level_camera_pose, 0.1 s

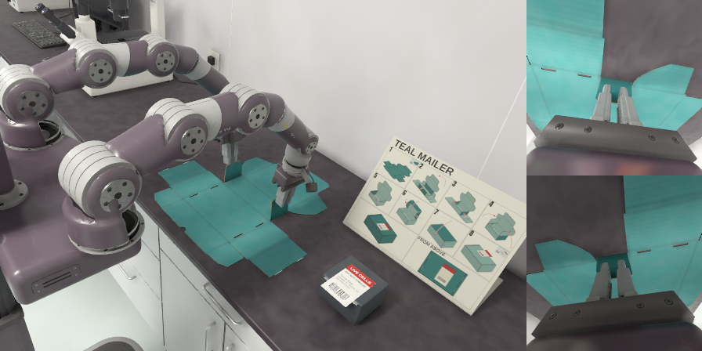R 139 761 982, -9 99 11, -75 1 -66, 16. L -29 761 1174, 9 99 -12, 75 0 66, 16. Base. Camera 838, 6 57 82, 99 -10 0
R535690495491599511425501434016 L493690543509599488575500566016 B500500500

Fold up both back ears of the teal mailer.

R529693502485597518425500434016 L498693537515597481575501566016
